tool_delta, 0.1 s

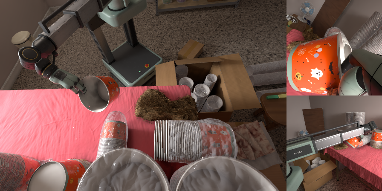R -360 545 345, 17 98 -12, 88 -21 -42, 0, tips 14 38 124, 23 48 125, 7 50 126, -10 44 56. Camera 1450, -12 87 48, 99 13 0

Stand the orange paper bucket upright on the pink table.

R474482504495488488500t503517494i498493497m498495497r500500500
